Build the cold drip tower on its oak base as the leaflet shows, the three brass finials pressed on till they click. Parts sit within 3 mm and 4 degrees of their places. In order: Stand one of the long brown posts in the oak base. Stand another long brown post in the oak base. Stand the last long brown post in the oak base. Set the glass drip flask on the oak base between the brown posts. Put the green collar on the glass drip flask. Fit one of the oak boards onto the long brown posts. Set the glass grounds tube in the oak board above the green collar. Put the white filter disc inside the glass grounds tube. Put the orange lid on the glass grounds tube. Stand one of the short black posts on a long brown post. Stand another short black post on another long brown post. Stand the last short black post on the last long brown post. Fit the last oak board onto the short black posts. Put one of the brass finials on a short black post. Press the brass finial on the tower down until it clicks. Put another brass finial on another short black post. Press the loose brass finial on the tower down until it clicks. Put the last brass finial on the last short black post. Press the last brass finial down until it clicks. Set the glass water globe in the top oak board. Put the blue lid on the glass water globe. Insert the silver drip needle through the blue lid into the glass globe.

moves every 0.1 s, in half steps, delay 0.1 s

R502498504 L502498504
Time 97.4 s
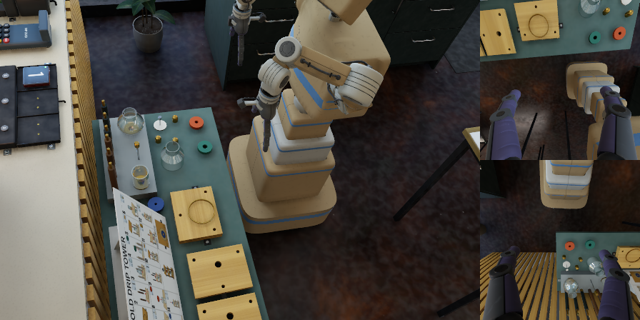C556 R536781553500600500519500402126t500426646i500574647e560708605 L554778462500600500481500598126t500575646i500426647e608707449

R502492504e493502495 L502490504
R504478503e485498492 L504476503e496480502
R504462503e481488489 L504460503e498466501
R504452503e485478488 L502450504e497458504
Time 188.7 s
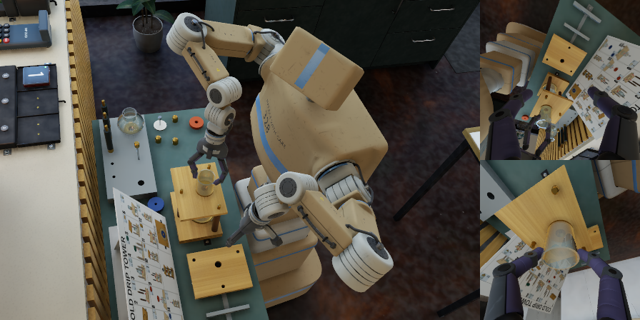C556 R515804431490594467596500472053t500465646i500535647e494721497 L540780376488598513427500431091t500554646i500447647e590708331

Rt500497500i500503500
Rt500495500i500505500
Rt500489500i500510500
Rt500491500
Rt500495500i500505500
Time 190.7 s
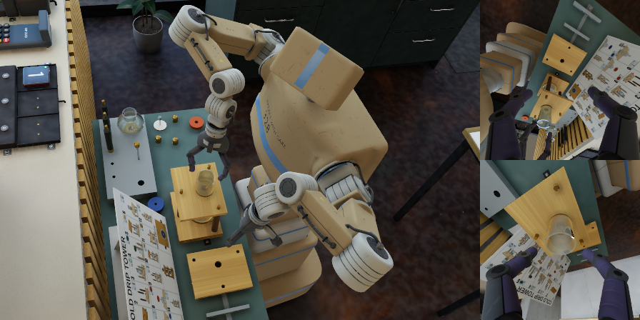C556 R514795431490594467596500472071t500456646i500544647e496716499 L540780376488598513427500431091t500554646i500447647e590708331

R489470523t500512500i500488500
R476480541t500512500i500488500e491488549
R464510558t500511500i500488500
R456540573t500502500i500496499
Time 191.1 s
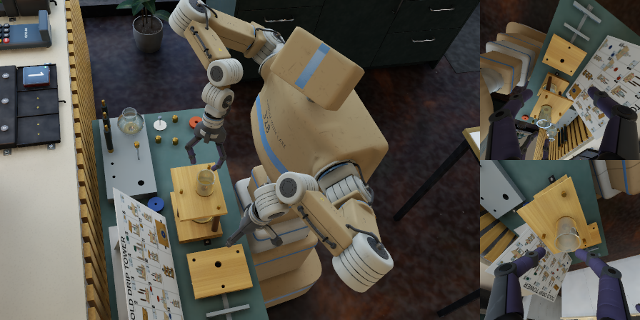C556 R510793439490594467596500472041t500472646i500529647e494714509 L540780376488598513427500431091t500554646i500447647e590708331

R454556582t500509498i500485496
R455556583502500499500t500502499i500496499
R460554585508500498500t500510498i500486497
R463554590513500498500t500499501i500502502
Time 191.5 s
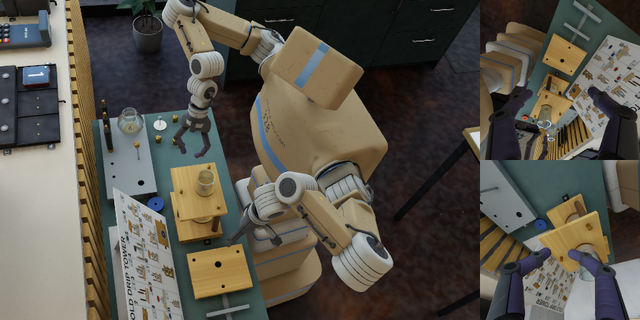C556 R499805457492595469596499472025t500478645i500520645e488725527 L540780377488598513427500431091t500554646i500447647e590708331

R465552591514500497500t500504499i500494499e498532568
R466550593514500497500t500497501i500506502
R466546593514500497500t500498501
R467548595514502497500
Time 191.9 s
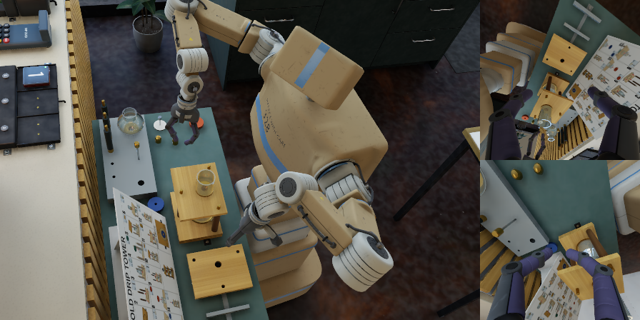C556 R492817477494598479596500472025t500479645i500520646e489733543 L540780377488598513427500431091t500554646i500447647e590708331

R467548595510502497500
R464548594
R464546592503500501500
R462548593e536528567
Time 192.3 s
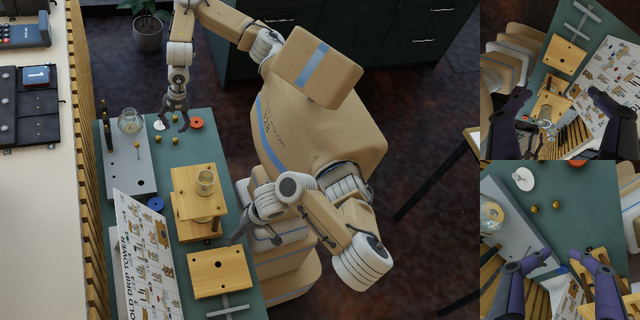C556 R484828498496598483596499472028t500477646i500522646e495741559 L540780377488598513427500431091t500554646i500447647e590708331

R459546592501500502500e539526559
R458544590e536524554
R460544590
R465538578
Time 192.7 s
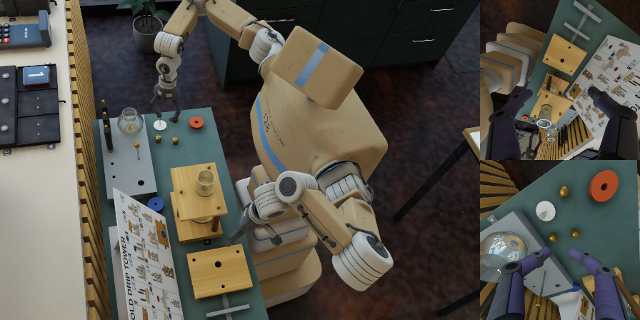C556 R475839518496598483596499472028t500477646i500522646e504747571 L540780377488598513427500431091t500554646i500447647e590708331

R476532555
R488520529
R496510511
R501500502
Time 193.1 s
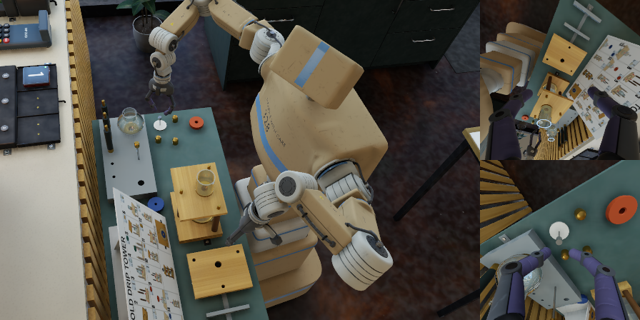C556 R471844527496598483596499472028t500477646i500522646e506749574 L540780377488598513427500431091t500554646i500447647e590708331

hold
hold
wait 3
R503496496
R502496495
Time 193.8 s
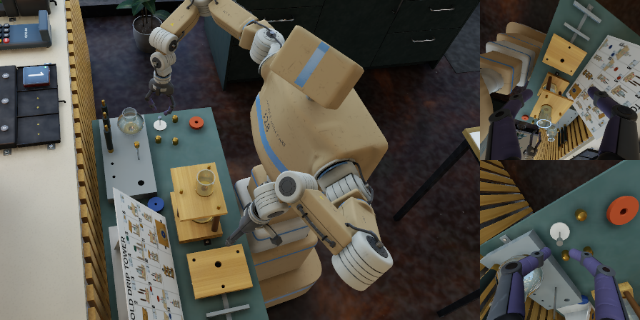C556 R471844526495598483596500472028t500477646i500522646e506749573 L540780377488598513427500431091t500554646i500447647e590708331

hold
hold
hold
R502504499
R502514499
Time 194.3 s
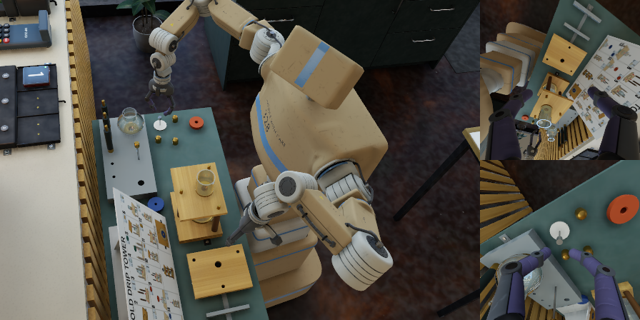C556 R471844526495598483596500472028t500477646i500522646e505749573 L540780377488598513427500431091t500554646i500447647e590708331

R502526499
R500532500
R502528499
R502518499
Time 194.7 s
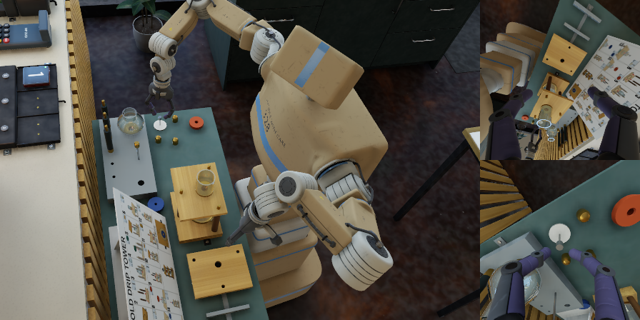C556 R470851526496599483596499472028t500477646i500522646e504752571 L540780377488598513427500431091t500554646i500447647e590708331

R502508499
hold
hold
hold
hold
